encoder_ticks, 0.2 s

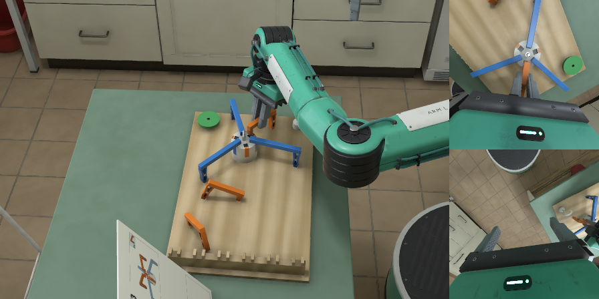R joints 107 17 -85 100 -73 97 -95, 497 19 1118, 0 0 -100, 0 100 0, 110. L joints 88 47 -92 96 78 -92 -64, 635 303 930, 8 19 -98, 92 -39 0, 11. Torso joints 606. Camera 193 1358 2032, 31 -62 -72, -90 -42 -3
3262,2237,1081,3186,1223,3147,968,110,3055,2583,998,3142,2933,1003,1321,11,606

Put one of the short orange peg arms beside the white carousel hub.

3262,2237,1081,3186,1223,3147,969,110,3052,2579,998,3139,2933,1003,1331,0,606
